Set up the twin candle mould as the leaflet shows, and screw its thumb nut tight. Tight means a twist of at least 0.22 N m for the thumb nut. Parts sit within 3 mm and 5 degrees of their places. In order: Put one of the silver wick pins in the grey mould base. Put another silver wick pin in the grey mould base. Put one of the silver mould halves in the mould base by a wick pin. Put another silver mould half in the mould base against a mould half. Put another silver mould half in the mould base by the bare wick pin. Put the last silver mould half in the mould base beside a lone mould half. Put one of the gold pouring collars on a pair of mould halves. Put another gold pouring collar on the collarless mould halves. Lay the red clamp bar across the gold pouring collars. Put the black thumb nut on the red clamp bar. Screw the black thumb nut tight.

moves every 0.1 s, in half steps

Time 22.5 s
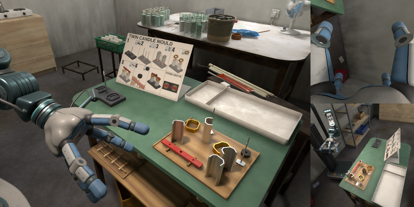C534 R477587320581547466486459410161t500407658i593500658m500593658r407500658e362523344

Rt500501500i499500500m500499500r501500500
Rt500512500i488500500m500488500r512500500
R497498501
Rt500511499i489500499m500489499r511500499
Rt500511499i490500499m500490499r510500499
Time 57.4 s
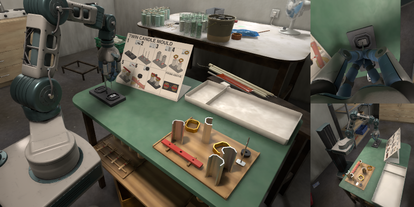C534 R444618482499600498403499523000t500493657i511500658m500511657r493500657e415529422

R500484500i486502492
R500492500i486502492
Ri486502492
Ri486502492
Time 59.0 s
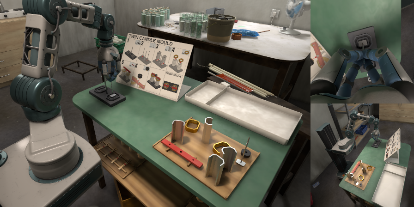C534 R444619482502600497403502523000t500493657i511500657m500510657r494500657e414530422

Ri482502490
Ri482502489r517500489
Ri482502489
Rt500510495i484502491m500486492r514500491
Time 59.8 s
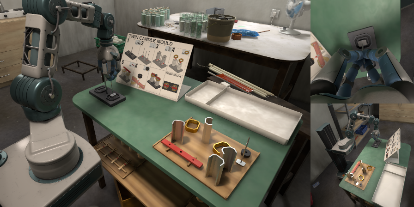C534 R444617482502600497403502523000t500493657i511500658m500510657r494500657e414529422

R500492500i485502491
Ri485502491m500487493
Ri485502491
Ri485501492
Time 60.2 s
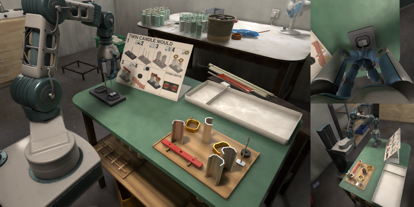C534 R444616482502600497403502523000t500493657i511500657m500510657r493500657e414529422

Ri486501492
Ri486501492
R500506500i486501492
R500510500500502500500i486501492
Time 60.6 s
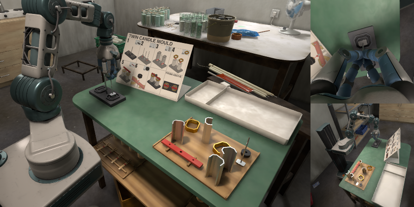C534 R444617482502600497403502523000t500493657i511500657m500510657r493500657e414529422

R500512500i486501492
R500512500499502497500i486501492
R500512500i486501492
R500510500500500500500i485501492
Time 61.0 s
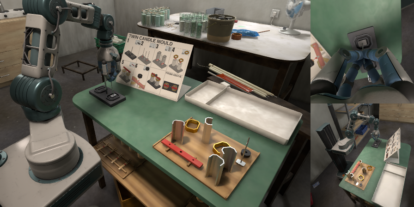C534 R444619482503600496403503525000t500493657i511500658m500510657r494500657e414530423

R500514500t500510495i484501491m500486493r515500492
R502500501t500511494i482501489m500484491r516500490
Rt500512493i480501488m500483490r518500489
Ri480501489
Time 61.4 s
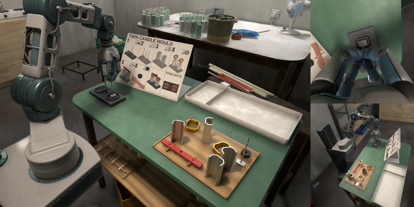C534 R444619482502600496403503524000t500493657i511500657m500510657r494500657e414530423

Ri481501489
Ri481501489
Ri481501488
Ri481501488
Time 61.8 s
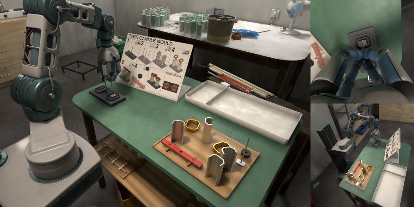C534 R444619482502600496403503524000t500493657i511500658m500510657r494500657e414530423

R500496500t500509495i485501492m500488494r513500492
R500490500i485501492m500487493r514500492
R500488500t500510494i484501491r514500491
R500488500t500509495i485501492m500488493r513500492
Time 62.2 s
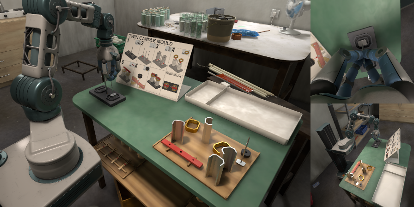C534 R444618482502600496403503525000t500493657i511500658m500510657r494500657e414529422

R500492500i485501492
Ri485501491
R500498500i485501491
Ri485501491
